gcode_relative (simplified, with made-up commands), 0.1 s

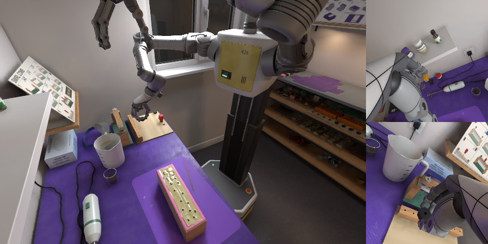R 529 -297 147, -1 0 -100, 90 -43 -1, 20, tips 16 34 134, 26 71 136, 6 69 134, -11 47 60. L 675 -7 606, 0 0 -100, -100 0 0, 104, tips 9 10 133, 25 -112 135, 6 -113 135, -11 -113 131. Base. Camera 893 461 687, -54 -61 -58, -74 67 -1

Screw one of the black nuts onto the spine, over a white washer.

T1 G91 G1 X20.3 Y-8.3 Z5.5 A-0.1 B-0.1 C1.9 S5.0
T2 G91 G1 X0.1 Y0.3 Z-0.1
